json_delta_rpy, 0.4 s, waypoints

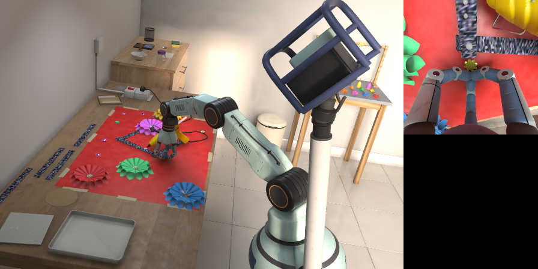R 453 -469 762, 1 0 -100, -83 -56 -1, 0, tips 0 -7 132, 7 4 133, -6 4 132. Base. Camera 222 1124 1722, 4 -89 -45, -99 -11 13

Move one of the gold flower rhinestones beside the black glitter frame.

{"arm": {"position": {"x": -6.4, "y": 2.7, "z": -10.2}, "rotation": {"roll": 0.0, "pitch": 0.0, "yaw": -0.5}, "thumb": {"thumb_x": 0.0, "thumb_y": 2.1, "thumb_z": -1.0}, "index": {"index_x": -3.0, "index_y": -1.9, "index_z": -2.0}, "middle": {"middle_x": 2.6, "middle_y": -1.7, "middle_z": -1.8}}, "base": {"forward": 0.0, "left": -0.1, "turn_left": 0.0}}
